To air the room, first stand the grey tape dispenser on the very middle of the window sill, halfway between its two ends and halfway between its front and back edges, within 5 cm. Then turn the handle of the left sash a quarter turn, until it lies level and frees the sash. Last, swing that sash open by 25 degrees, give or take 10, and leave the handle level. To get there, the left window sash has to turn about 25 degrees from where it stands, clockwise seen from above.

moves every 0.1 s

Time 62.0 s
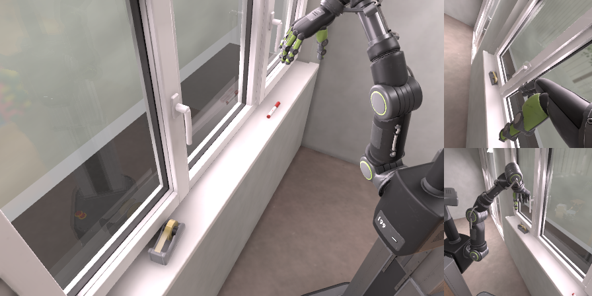C543 R555602451500600500404500472084t516498613i525600610m507602614r489602610l471598591e605609413

R500499499
R498501499
R491505502499499501500
R479514506497498503500
R464525511494498506500e496501507
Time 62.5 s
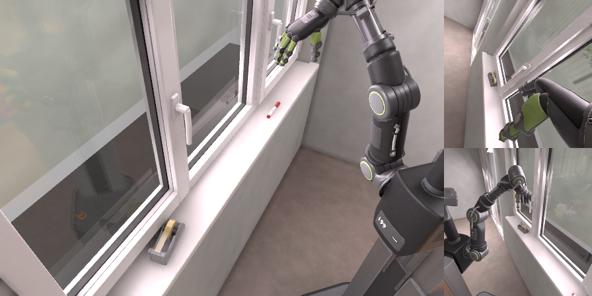C543 R550605453497600497404497471084t516498613i525600610m507602614r489602610l471598591e604609414

R450539513492498507500e496501509
R439551510490498508500e494501512
R433564503489498507500e491502512
R432575492488500506500e491503513
R436584479489501504500e491504512
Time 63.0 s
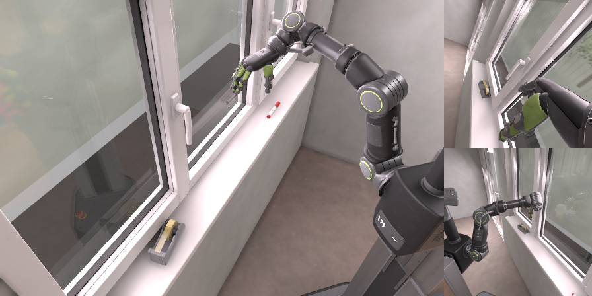C543 R519635455488597479406482471084t516498613i525600610m507602614r489602610l471598591e600610420

R445587467490502502500e492504512
R456587456493502500500e492504512
R470581450495502499500e494504511
R482573447497501498500e495504510
R492559450498500497500e496503509
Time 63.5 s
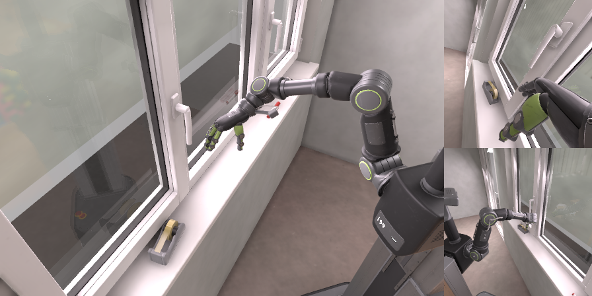C543 R502674433489594469405481475084t516498613i525600610m507602614r489602610l471598591e596612425

R499544459500499497500e497502507
R503530470e498501505
R503516483e499501503
R502505492500500500500e500500502
hold
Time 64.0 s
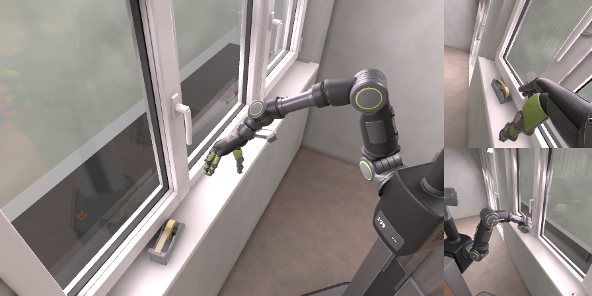C543 R502685423492595469405483474084t516498613i525600610m507602614r489602610l471598591e595613427

R501499499
hold
hold
hold
R501499499
R502498498
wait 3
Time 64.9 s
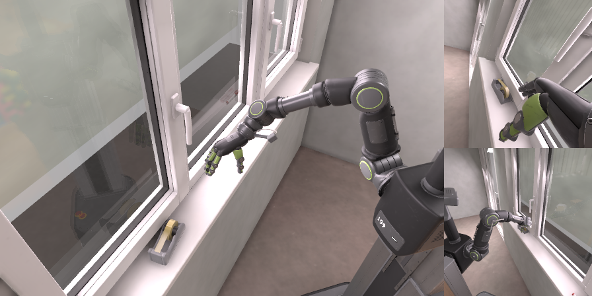C543 R502684423492595469405483474084t516498613i525600610m507602614r489602610l471598591e595612427

hold
R500500499
R498502497501500500500
R493506492503500501500
R486511485505500502500
R479516478506500503500e485508501
R473521471507500505500e480511503
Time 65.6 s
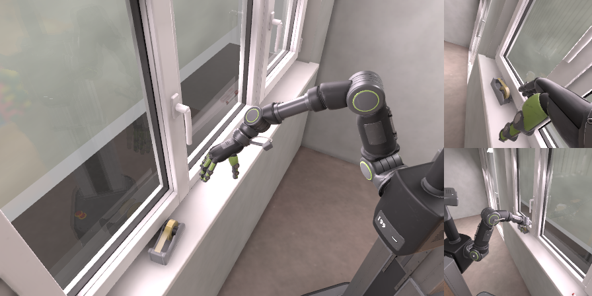C543 R498688420491596473405483473084t516498613i525600610m507602614r489602610l471598591e591614426

R470523465508501506500e477513504
R469524459508502508500e475516502
R469523455507504509500e473519503
R470521452507506509500
R473516454505508509500
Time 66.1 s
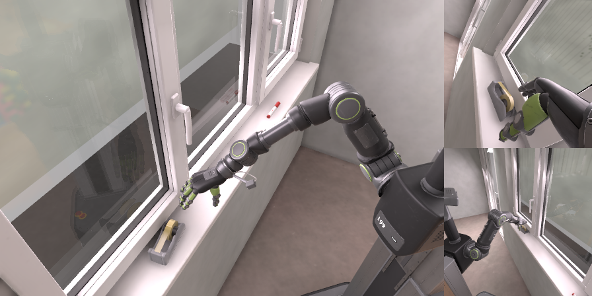C543 R481700400478597487406476474084t516498613i525600610m507602614r489602610l471598591e579622425

R477512457504511509500
R480506465502514509500e476529511
R484502473501516508500e478530509
R487499482500518506500e480530509
R491498491500520503500e483528507
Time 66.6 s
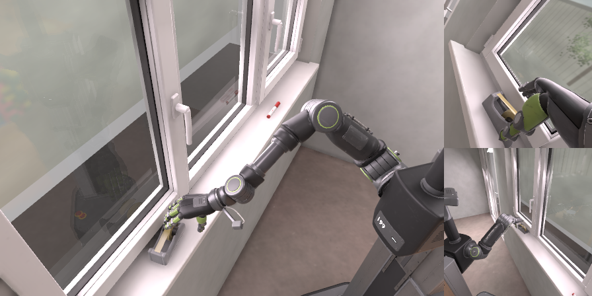C543 R471704384465594498406465495084t516498613i525600610m507602614r489602610l471598591e568635428

R495498500499520501500e486525506
R499498507499519499500e489522506
R502498511500518498500e492519506
R503498511500515497500e494516504
R504499510500512497500e495513503
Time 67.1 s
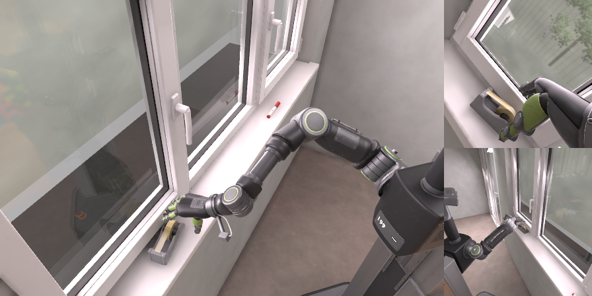C543 R470704388468594508409467524084t516498613i525600610m507602614r489602610l471598591e563645431

R503500508500508498500e497509503
R503500504500505499500e498505501
R502499501
hold
hold
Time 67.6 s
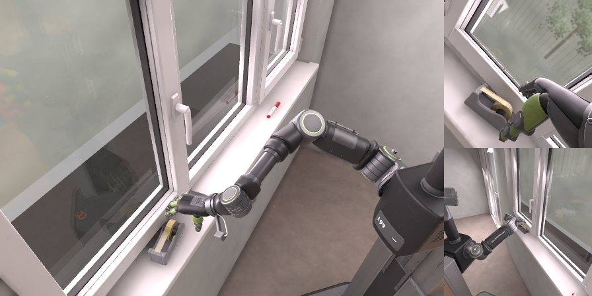C543 R471704390471595510410469532084t516498613i525600610m507602614r489602610l471598591e562648432

R499501500t500504500i500496501m500496500r500496501l501497502
R497503502t500510500i500491503m500490500r500491501l501493503
R494507503t500512500i500490503m500488500r500489501l501492504
R493509503t500511500m500488500r500487500l500493503
R492511503t500511500i500491502m500490500r500495500l500495502
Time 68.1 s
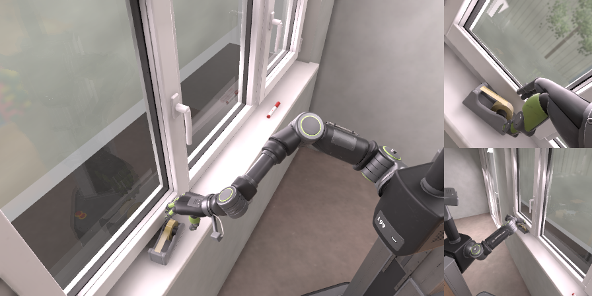C543 R468707391471595510410469532063t516510614i525590613m506589614r489588611l472589595e561649431

R492512503t500503500i500495501m500495500r500495500l500494502
R493513503t500503500i500495501m500496500r500497500
R495514503t500502500l500501500
R495514502t500503500i500497500r500498500l500501500
R496513502m500499500l500499501
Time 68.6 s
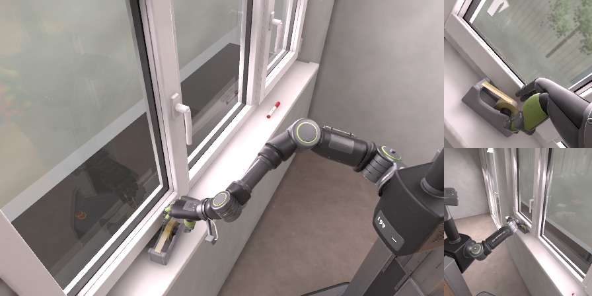C543 R464714393471595510410469532051t516516614i525583614m506584614r489584611l471587596e559653429

R497512502t500510499i500495501m500497500
R498511501501499500500t500502500i500503500m500499500
R498510501t500508499i500498500m500498500
R498510501t500496500i500501500m500501500
R499509501m500501500
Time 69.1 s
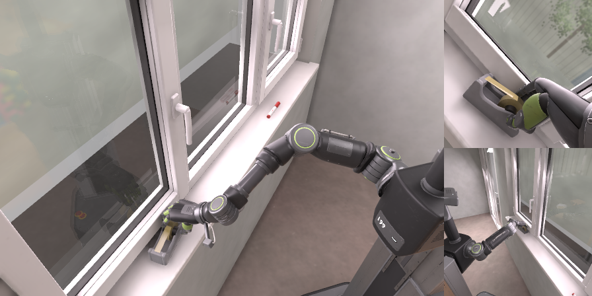C543 R462720394471595511410469531046t516521613i525583614m506582614r489584611l471584597e558656427

R500506500m500501500
R501502499i500499500
R502501499
hold
R502501499500500500500
Ri499498500
Ri499497500
Rt500505500i500499500m500495500r500495500l501497501
Rl501492502
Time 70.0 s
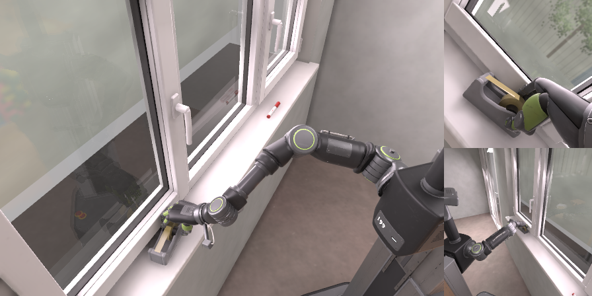C543 R462721394471595511410469531049t516517613i525584613m506582614r489583611l472584597e558657427

Rm500495500r500495500l501492502
Rt500504500m500495500r500495500l500496501
Rt500504500m500499500r500495500l500497501
hold
Rt500501500i500499500m500499500r500499500l500499500
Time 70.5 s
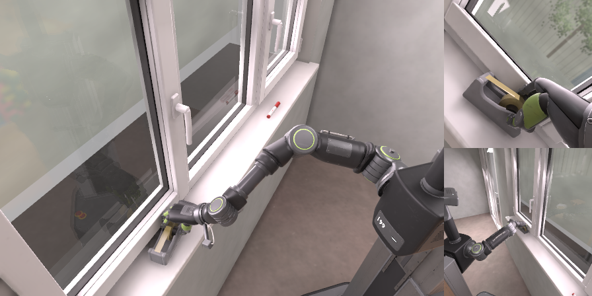C543 R462721394471595511410469531041t516524613i525583614m506578615r489576611l472575599e558657427

Rt501511497i499492500m500495499r500498500
Rt502524492i499486500m500491498r500497500
Rt504532487i499481499m500489497r500495499
R505500497r500495499
R509499495r500495499
R513499493i499484499
R515500492t504528489i499487499m500494499r500497500
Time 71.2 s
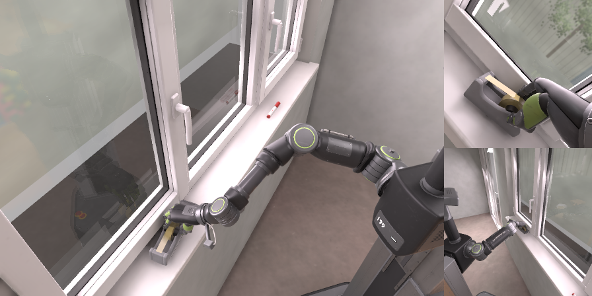C543 R463720394470595511410469532037t516525613i525580614m507575613r488574611l472575599e558656427

R517500490t503525491i499489500m500495500
R517500490t502522493i499491500m500496500r500498500
R514500491t501520494i500492500m500497500
Rt501518495i500493500
Rt501517495
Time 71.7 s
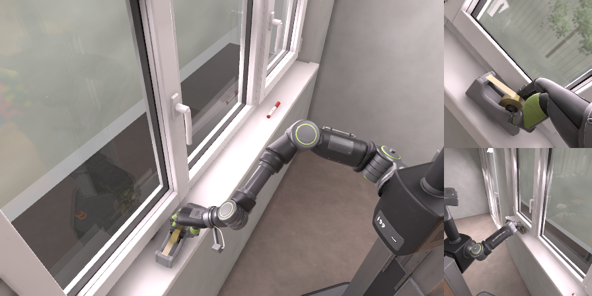C543 R469720391470595511411468532036t517526613i525580614m506576614r488574611l472575599e559654428

Rt501516495
Rt501517495i500492500m500495499
Rt501513496i500493500m500496499r500498500
Rt500504499i500498500m500499500r500499500
R501503496499500499500t500499500i500501500m500501500r500501500
R500503496499500497500t500499500i500502500m500502500r500501500l500502500
R498502495499500496500t500498500i500502500m500502500r500502500
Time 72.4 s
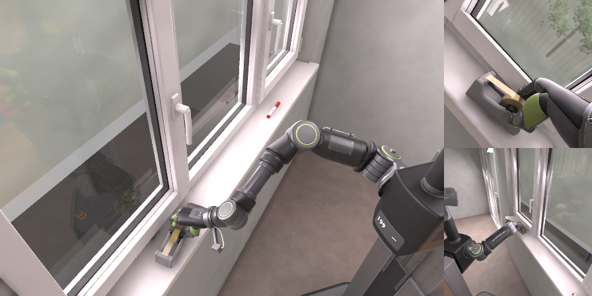C543 R469720391472595510410470532039t517525613i525583614m506578614r488576611l472576599e559654428

R497501495499500496500t500497500i500501500m500502500r500502500l500503499
R496500494498500495500t500492500i500504499m500505500r500507500l500505499
R494499493498500494500t500487500i500509498m501511500r501510500l500510497
R493498493497501493500t500484501i500515497m501517500r501519499l500511497
R490498495497502492500i500515496m500511500r501513500
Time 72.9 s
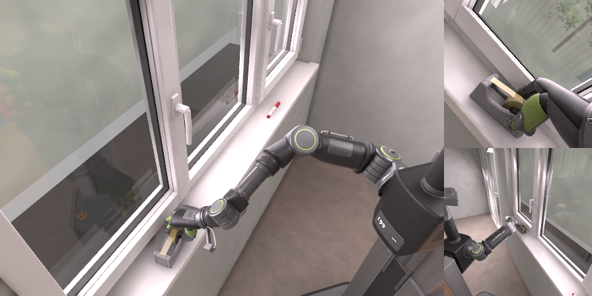C543 R466721389481598508408479534060t516514613i525590612m507590614r488588612l472584597e558656424

R490499496497502492500t500492500i500507498m500505500r500507500l500506498
R493504497498501495500i500499500l499505498
R498510498499500498500i500496501m500499500r500498500
R501516499r500499500
R501516500
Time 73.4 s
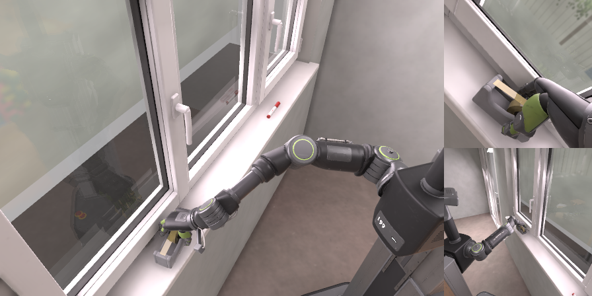C543 R463724388489599505408488536071t516506613i524591612m506594614r489594611l471591594e556661419

R502511500
hold
R502501499
Ri501502499
Ri501503499
Rt500506500i500499500m500495500r500495500l500496502
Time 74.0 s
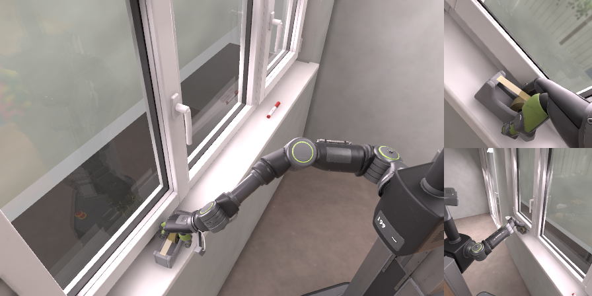C543 R463727388488599505408487536071t516506613i525592612m506594614r489595611l471591594e556662418

hold
Rt500506500m500495500
R502501499t500505500m500495500r500496500l501496501
Rt500504500m500495500r500496500l501496501
Rt500504500m500495500r500496500
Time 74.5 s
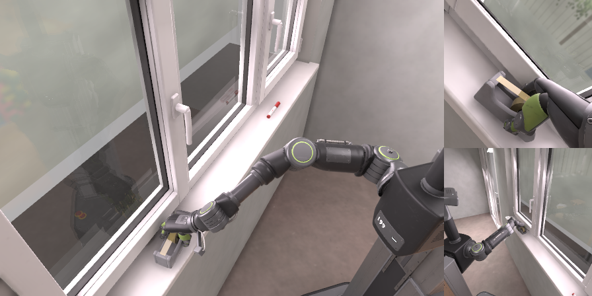C543 R462727388488599505408487536059t516513613i525590612m506587614r489588611l472585596e556662418

Rt500504500m501500500r500496500l500500501
Rt500505500i500496501m500499500r500499500l500499501
Rt501519497i500489501m500495499r500498500
Rt502531492i499483501m499491499r500496500
R503497500t503534491i499482501m500490499r500495500
R504489501t503534490m500488499r500494500l500498501
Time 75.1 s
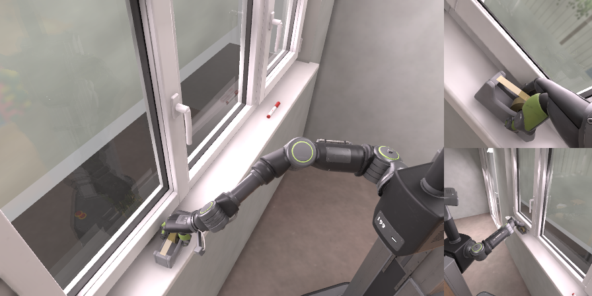C543 R463727388489599505408488536054t516517613i525588613m506586614r488586611l472584597e556662419

R506481503i499482500l500497501
R509474505m500490499l500498500
R510473506t504535489i499484500r500495500
R510474505
R508481504
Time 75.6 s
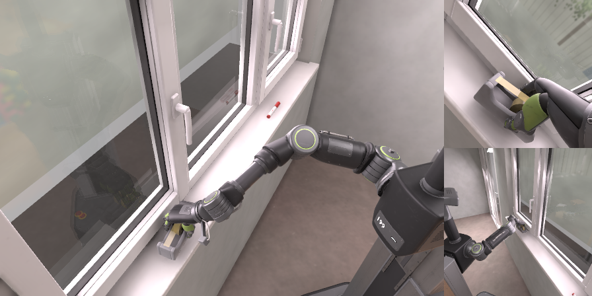C543 R466718390489599505408487536053t516515614i524585613m506584614r488584611l472581598e558656424

R505489501
hold
hold
hold
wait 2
R503495499
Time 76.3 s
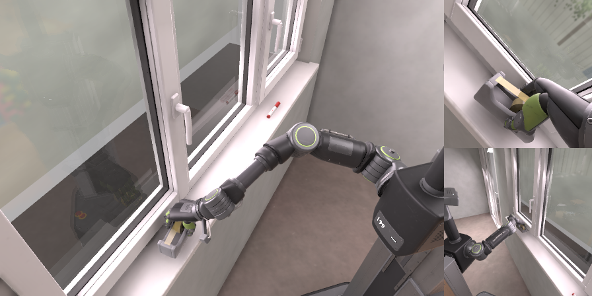C543 R467716391489599505408488536053t517515614i524585613m506584614r488584611l472581598e558655426

hold
hold
hold
R509497513
R516496528500501500500
R523495543500502500500
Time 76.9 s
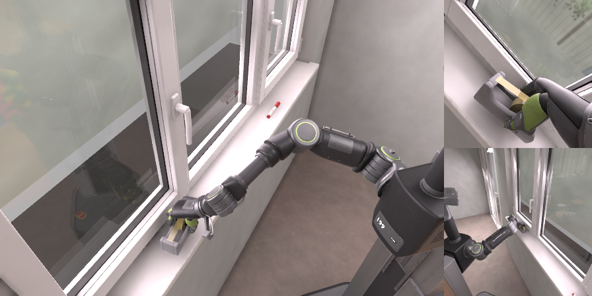C543 R468716393489599505408488536053t517515614i524585613m506584614r488584611l472581598e560653431

R527495549499502500500
R529496552500502500500e524501551
R529496552500502500500
R529496552500502500500t502536489i500486500r500495500l500501500
R529496552
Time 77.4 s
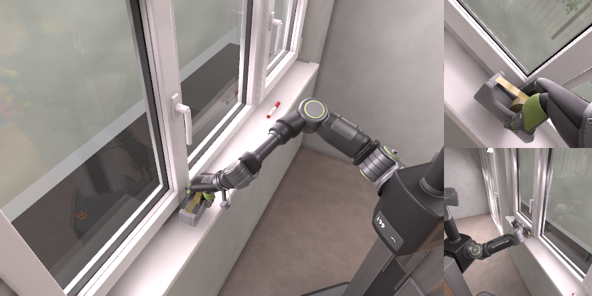C543 R482715420488599505409487540053t517515614i525585613m506584614r488584611l472581598e573653455

R529496552500502499500
R529496553
R528496552500502500500
R528497552500502500500
R529497552
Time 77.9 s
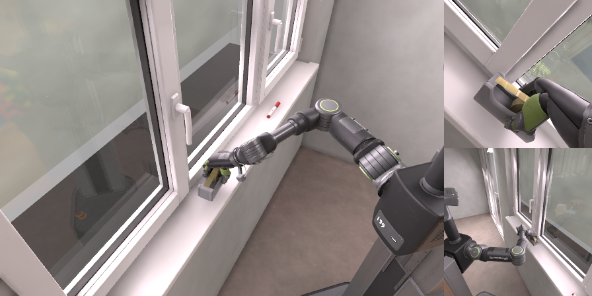C543 R495715446488599505410488542053t516516614i525585613m506584614r488585611l472583597e593669473

R529496552501502500500
R529496552501502500500
R528496552
R528496553501502499500
R528496553
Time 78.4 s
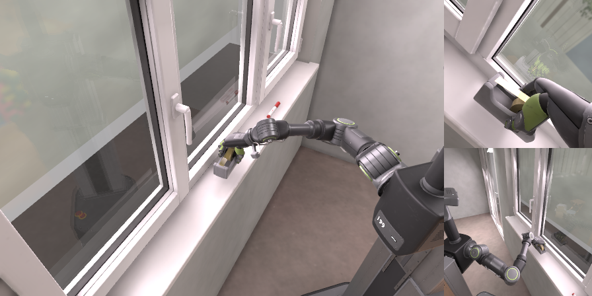C543 R507714469489599505411488544053t516516614i525585613m506584614r488585611l472583597e612689475

R528497552501502500500t505536489i499487500
R527499549500502500500
R523507541
R517515532500501500500
R510521518501501500500
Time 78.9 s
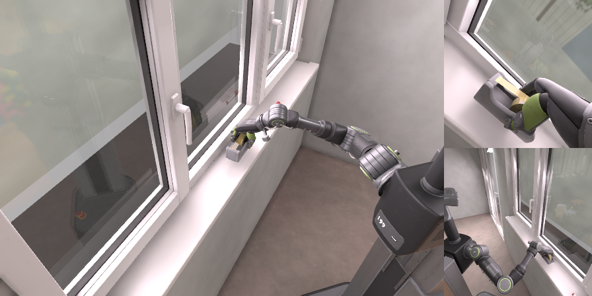C543 R521718494489599505412488547053t517516614i525585613m506584614r488585611l472583597e624696472

R505521507
R502518500
R501513498
R501506498
hold
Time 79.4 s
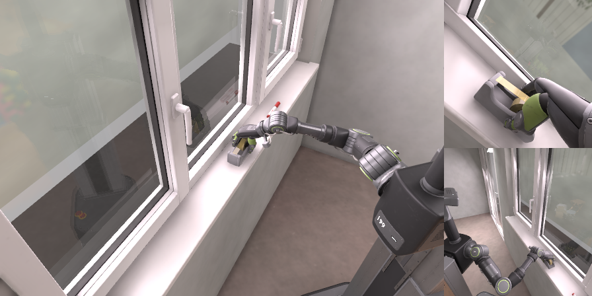C543 R522726496489599506413488547053t517516614i525585613m506584614r488585611l472583597e626698471

hold
R500500499t501519497i500493501m500495500r500497500
Rt500499500i500499500m500499500r500499500
Ri500501500m500501500r500501500l500501500
Rt500499500m500502500r500502500l500502499
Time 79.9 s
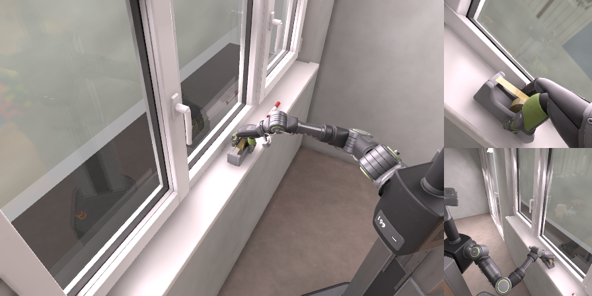C543 R521726496489599506413487548057t517513614i525587613m506585615r488585611l472582597e626697471

Rt500499500i500501500m500503500r500503500l500503499
Rt500499500i500502500m500503500r500504500l500503499
Rt500491499i500509498m500508500r500506500l500508497
Rt500490499i500513496m500509500r500507500
Rt500493500i500514496m500506500r500504500
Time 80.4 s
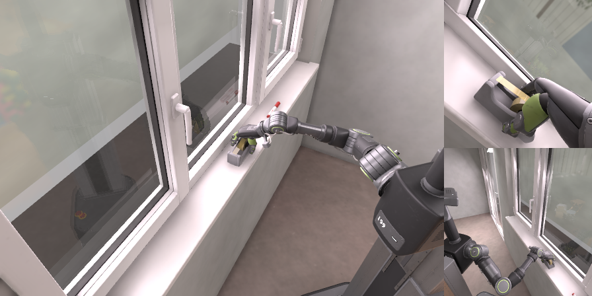C543 R522727496489599506413487548071t517506613i525594611m507593615r488592611l472587596e626698471

Rt500498500i500506498r500504500l499506498
Ri500501500
Ri500497501
Rt500501500i500497501
Ri500497501
Ri500497501
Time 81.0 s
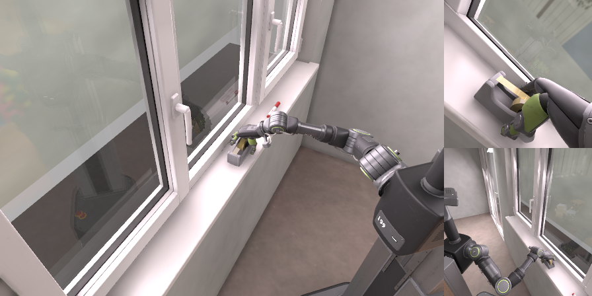C543 R522727496489599506413487548075t517505613i525596611m507595615r488596611l471593593e626698471

hold
hold
R499500499
R498500499
hold
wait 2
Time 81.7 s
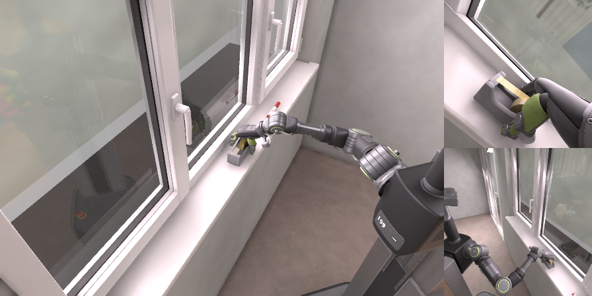C543 R521727496489599506413487548074t517505613i524595611m507595615r488596611l471593593e625697471

R502484498
R503468497
R504454495
R504451492499502501500e492495503
R503453484497505505500
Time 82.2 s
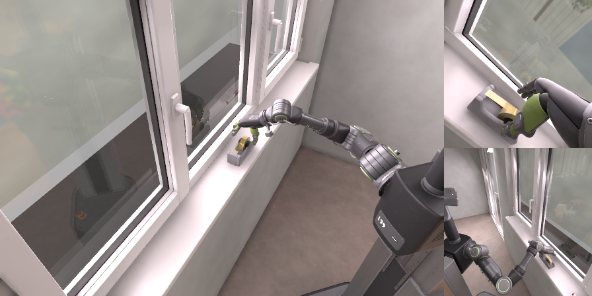C543 R523710494488599506414487549074t517505613i524595611m507595615r488596611l471593593e624695472

R501459475494509510500
R501467468493511512500
R500473465492513514500
R498477465491513514500
R496477465491513514500
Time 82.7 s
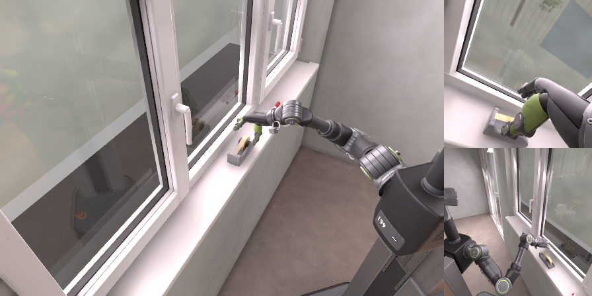C543 R522695479467594498430477567074t517505613i524595611m507595615r488596611l471593593e624697471

R494476466491513513500
R492475466491513514500
R490474466490513514500
R489473467490513513500e475489505
R487471468490514513500e469482506
